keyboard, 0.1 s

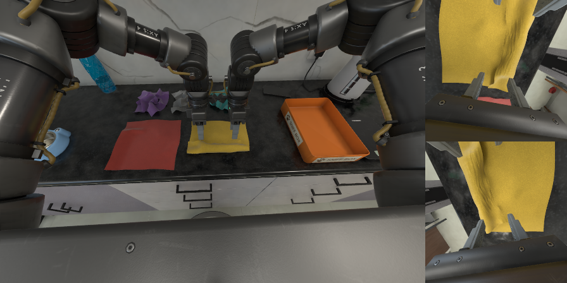R 85 453 354, 1 97 -24, -3 24 97, 50. L -46 454 351, 1 97 -24, 4 -24 -97, 50. Base. Head -3 56. Camera 518, 0 83 56, 100 0 0

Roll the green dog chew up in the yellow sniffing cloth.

R> f2 s6 i2 L> d2 f1 s7 i2
